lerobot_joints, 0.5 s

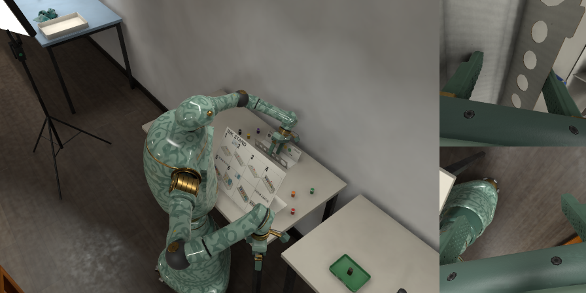R joints 162 83 -136 112 155 -136 79, 352 -448 323, 0 0 -100, 0 -100 0, 110. L joints 64 55 -75 73 138 -108 3, 429 349 33, -35 -37 -86, -61 -61 51, 68. Torso joints 368. Base. Camera 322 -1167 1541, -9 71 -70, 99 10 -3
{"right_j1.pos": 162.4, "right_j2.pos": 83.3, "right_j3.pos": -135.8, "right_j4.pos": 111.8, "right_j5.pos": 154.8, "right_j6.pos": -135.9, "right_j7.pos": 78.6, "right_grip.pos": 100, "left_j1.pos": 64.2, "left_j2.pos": 54.8, "left_j3.pos": -75.3, "left_j4.pos": 72.5, "left_j5.pos": 137.9, "left_j6.pos": -108.1, "left_j7.pos": 2.9, "left_grip.pos": 62, "t1.pos": 367.5, "forward.pos": 0.0, "left.pos": 0.0, "turn_left.pos": 0.0}

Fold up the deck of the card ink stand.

{"right_j1.pos": 162.0, "right_j2.pos": 82.8, "right_j3.pos": -135.8, "right_j4.pos": 111.6, "right_j5.pos": 154.6, "right_j6.pos": -135.2, "right_j7.pos": 78.1, "right_grip.pos": 100, "left_j1.pos": 62.2, "left_j2.pos": 57.4, "left_j3.pos": -75.0, "left_j4.pos": 81.5, "left_j5.pos": 125.4, "left_j6.pos": -99.0, "left_j7.pos": 5.0, "left_grip.pos": 58, "t1.pos": 367.1, "forward.pos": 0.0, "left.pos": 0.0, "turn_left.pos": 0.0}
